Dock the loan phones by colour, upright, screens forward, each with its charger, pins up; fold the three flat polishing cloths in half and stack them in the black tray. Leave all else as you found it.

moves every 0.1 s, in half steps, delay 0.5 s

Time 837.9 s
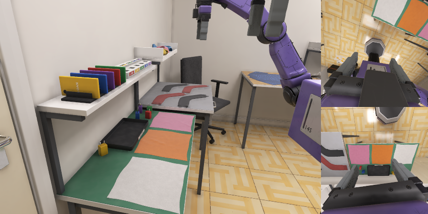C521 R545507484500600500496500400094e614497467 L560501374500600500504500600094e619491334

hold
B500500497
B501500491
B502500481
B504500470
R501500504 L499500504 B505500460
B506500452
B506500445
B507500437
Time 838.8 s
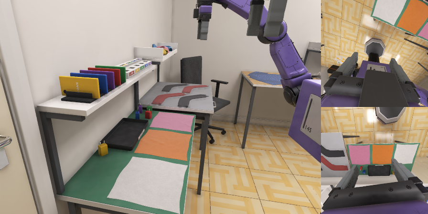C521 R546507485500600500495500400094e614497467 L559501375500600500505500600094e618491334

R502500500 B508499431
R502500502 L502500502 B509499425
B509499421
R502500502 B509499418
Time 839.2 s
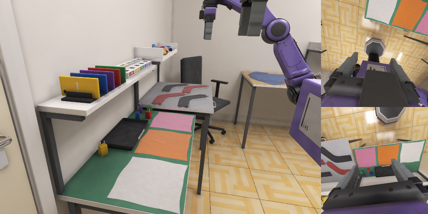C521 R556507499500600500483500401094e621497472 L556501388500600500517500598094e611491340

B509499417
B510499416
B510499416
B510499417
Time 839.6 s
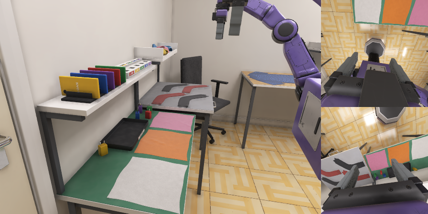C521 R578507520500600500463500407094e635497480 L555501411500600500537500593094e599491352

B509499420
B509499424
B508499429
B507499435
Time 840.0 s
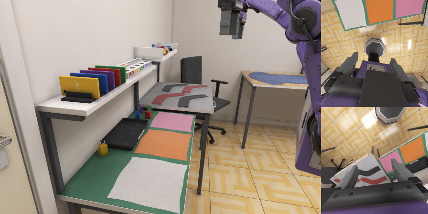C521 R609507537500600500442500419094e654497485 L560501438500600500558500581094e588491369

B507499441
R498500498 B506499449
B505500458
B503500468
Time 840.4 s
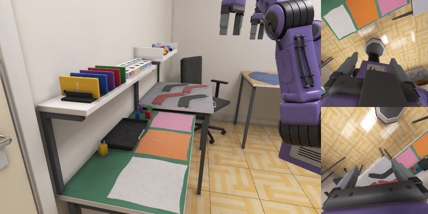C521 R640507547500600500425500434094e672497485 L570501461500600500575500566094e582491388

R498498498 B503500476
R496498497 L496498497 B502500486
L496500497 B503500495
B511500500
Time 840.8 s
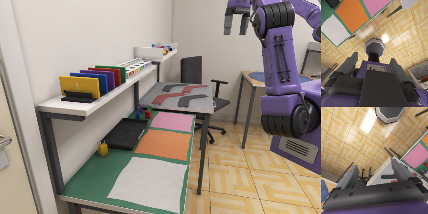C521 R663507549500600500415500447094e686497483 L580501476500600500585500553094e580491403

B526500501
B541500501
B552500502
B559500502
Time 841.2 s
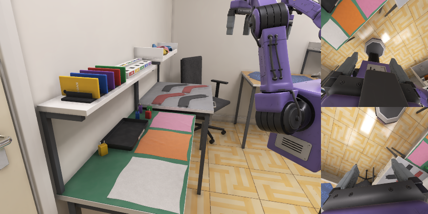C521 R672507549500600500412500453094e692497481 L585501481500600500588500547094e580491409

R497502504 B560500501
B556500501
B547500501
B534500500
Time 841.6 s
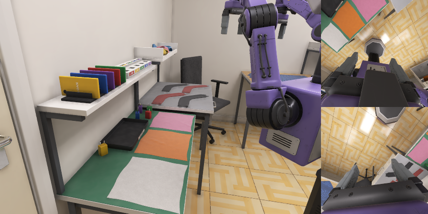C521 R667506559500600501412500453094e688497489 L579501490500600501588500547094e575491418

B518500500
B506500503
B501500510
B502500520
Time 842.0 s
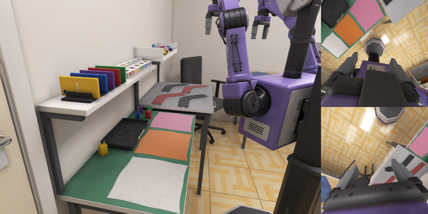C521 R654507581500600500412500453094e676497511 L567502513500600500588500547094e564491439

R496500501 L496500501 B504500532
B506500543
R493502503 B507500552
R496498497 B509500561
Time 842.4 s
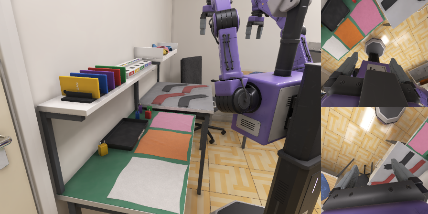C521 R650507587500600500412500452094e671497519 L563502518500600500588500548094e559491447

L499498494 B510501568
R496500499 B510501575
B510501579
B511501581
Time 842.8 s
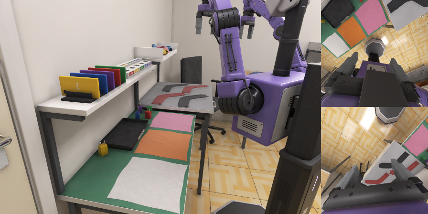C521 R634507590500600500418500443094e663497524 L554501513500600500582500557094e558491442

B512501583
R500498498 B512501583
B512501582
B511501579
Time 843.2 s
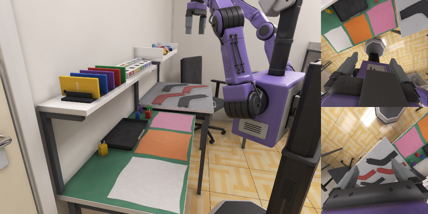C521 R600507591500600500431500428094e643497532 L538501499500600500569500572094e556491431

B510501574
B509501568
B509501560
B507500551
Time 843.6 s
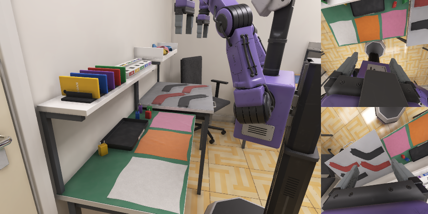C521 R561507583500600500450500414094e617497536 L523501479500600500550500586094e556491418

R502500502 B506500541
B504500532
R506498503 L504498503 B503500522
hold
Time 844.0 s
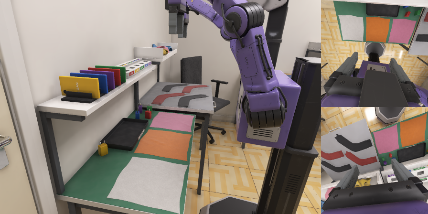C521 R529507569500600500469500405094e593497534 L514501459500600500531500595094e559491406

R506498503
L501500504
R502500502 L502500502
hold
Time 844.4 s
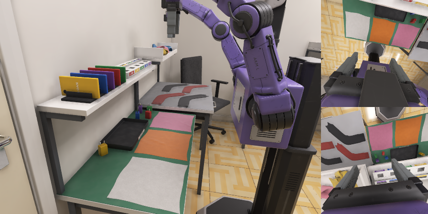C521 R514507558500600500480500402094e580497531 L510501447500600500520500598094e562491399

hold
hold
hold
hold
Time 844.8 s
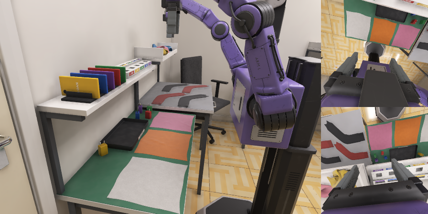C521 R513507558500600500481500402094e578497530 L511501447500600500519500598094e563491398

R500494500e500494500 L500494500e500494500
R500482500e500482500 L500482500e500482500
R500466500e500466500 L500466500e500466500
R500448500e494456497 L500450500e499454504
R500434500e492448490 L502436500e500448512
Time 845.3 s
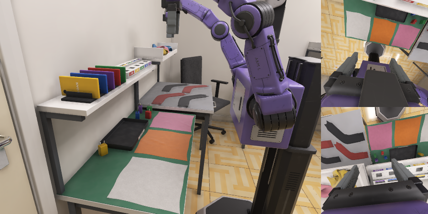C521 R513507558500600500480500402094e578497530 L511501447500600500519500598094e563491399

R500430500e492444488 L500430500e505444515
R500434500e497442493 L500434500e500444508
R500438500e500442498 L500438500e500442502
R500438500e500442500 L500440500e500442500
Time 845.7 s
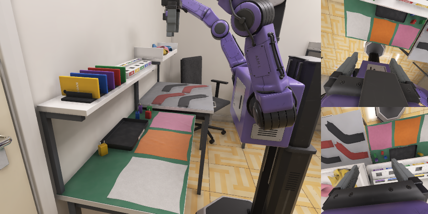C521 R513505558500600500480500402094e578495530 L510499447500600500519500598094e563489399

R500440500e500442500 L500440500e500442500
R498438500e500442500 L500440500e500442500
R498438500e500442500 L500440500e500442500
R498440500e502442502 L500442498e499442496
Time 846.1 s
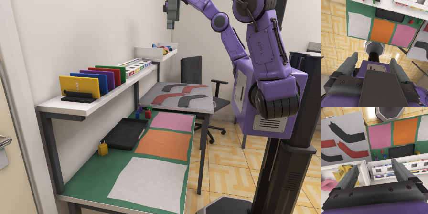C521 R513494558499600500480500402094e577486529 L511488447500600500519500598094e563479401

R500450500e506442511 L500450498e498440487
R500464500e510452514 L500464500e499452486
Re508472510 L500482500e500472492
hold
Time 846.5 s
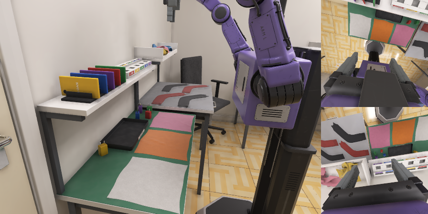C521 R513484558499600500480500402094e577476529 L511478447500600500519500598094e563469400

hold
hold
hold
hold
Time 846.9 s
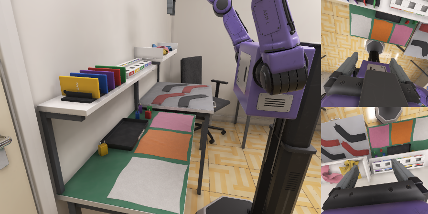C521 R513475558500600500481500402094e578466530 L511470447500600500519500598094e563460399

R500502498500496502500 L498504498500500502500
R497506495501492506500 L494510497501500504496
R494512491501482514500 L487520492502500509500
R488516486502474521500 L480526488504500513496
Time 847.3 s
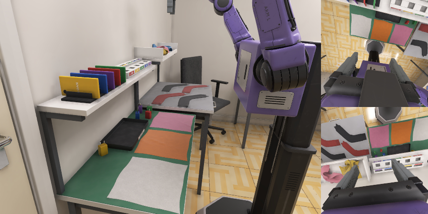C521 R513474558500600500481500402094e578465530 L510469447500600500519500598094e563458399

R484518479503468527500 L474532485505500517500
R482518476505464529500 L472536485504500521497e503496440
R480520474504464531500 L470540484504500521500e495502432
R480522474502462531500e565510555 L468540484504502521497e485508428
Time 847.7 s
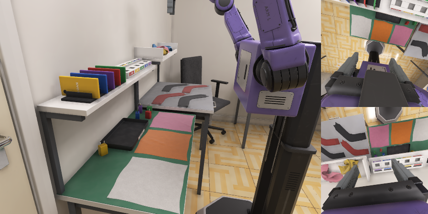C521 R513475558498600500483500401094e580464531 L510470447499600500519500598090e563458398

R480522474502462531500e555528573 L469540482504502521500e480514431
R480522474502462531500e543542583 L468538484504502521497e478518433
R482520476504462531500e537550584 L470538484504500521500e476522434
R484520477504462531497e530552577 L470538484504500521497e473524436
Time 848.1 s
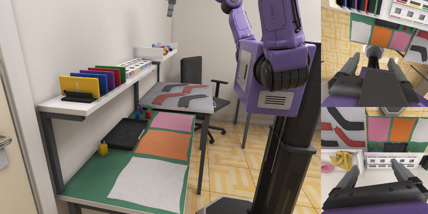C521 R510479555484599501501501400094e591462537 L506475445489599502519500598084e564457390

R484520475502462531500e523556573 L473540483504500521500e471528438
R483520472502462531500e515564570 L471540482504500521497e468532441
R483520472503462529500e507570569 L471540482505500519500e468536443
R482520474503462529500e502574565 L470538484505500519497e469538447
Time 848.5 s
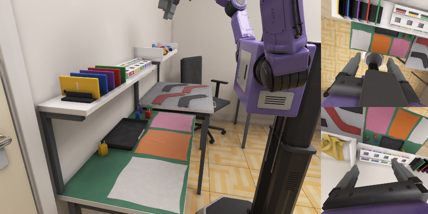C521 R507483551467594497523505403094e600465547 L501482442477597505520500598078e562459379

R484520475503462529500e497576558 L470538484507500520500e477534451
R484520475502462531500e496578554 L470538484504500521497e484530454
R487520473502462531500e495576546 L473538483504500521500
R487520473502462531500e499568538 L473538483504500521497
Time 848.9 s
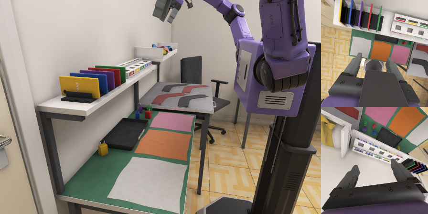C521 R504486546453587490542513410091e605474560 L496489439466594507520500598072e557463368

R489520473505462529500e505558529 L473538483505500519500
R489520473505462529500 L470538484505502519497
R487520471503462529500 L471538482505502519500
R487520471502462531497 L471538482504500521497
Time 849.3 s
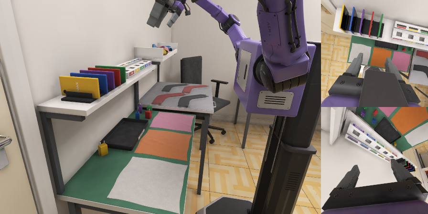C521 R501489542442579480558523422091e604486570 L491496436455589509520500598066e552469360

R489518471502462531500 L473538483504500521500
R491520472502462531500 L472538485504500521497
R491520472503462529500 L472538485505500519500
R489520473503464529500 L473538483505500519497
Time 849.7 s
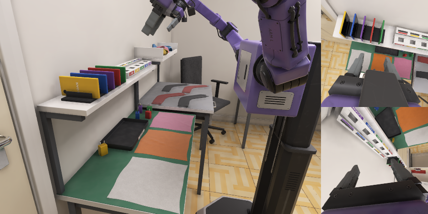C521 R499493538435569468568536436091e605497575 L486502433445583512520500598060e551473354

R489520471503462529500 L473538483505500519500
R491520472502462531500 L471538482504500521496
R493520472502462531500 L473536483504500521500e491536472
R493520474502462531497 L473536483504500521500
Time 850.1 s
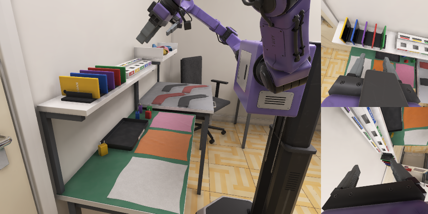C521 R497496533432558454573549453088e606503578 L481508431436575514520500598054e551478348

R493522474503464529497 L473536483504500521500
R493522472505464529500 L473538483504500521494
R493520472505462529500 L473538483505502519500
R495520473504462531500 L473538483505502519497
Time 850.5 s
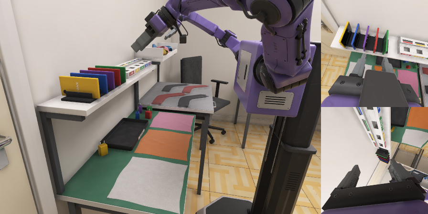C521 R496500528435547441572562470088e606508580 L476515428427567515520500598047e550483343

R495522473502462531500 L473536483505500519500
R495522473502462531500 L473536483504500521497
R495522473503462529500 L475536483504500521500
R495522475503462529500 L475538483504500521497
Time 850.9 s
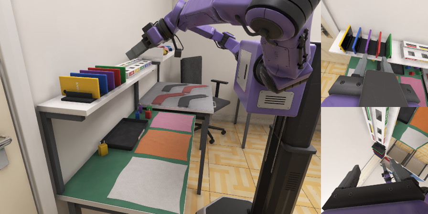C521 R495503523441538428565575486085e604510580 L472521425420558517520500598041e549489339

R495522475503464529500 L477536483505500519500
R496520477503466527500 L478532486505500517500
R497516483502474521500 L482524488503500515500
R498510487501482514500 L487518492502500511500
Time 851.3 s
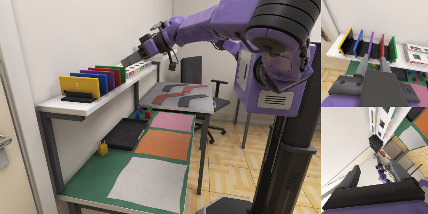C521 R494507519453530417552585501085e600512580 L467527422414548518521500598035e548495336

R499506494500490508500 L493510495
hold
hold
hold
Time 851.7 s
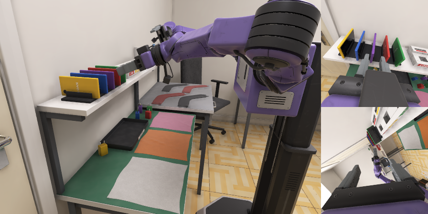C521 R493510515466525409537592512085e593512579 L463533420409538519521500598032e547500333

hold
L494502501
L485504503500500500497
L472510507
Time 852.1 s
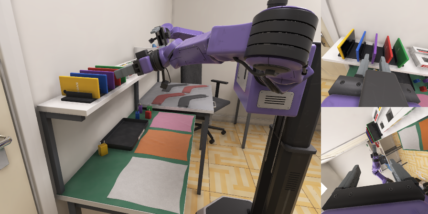C521 R493511514471524407531594515085e590513578 L462535419408534520521500598032e547503333

L460514509
L449520511
L441520511500502502495
L443522512
L447518510
L458516508500500500500
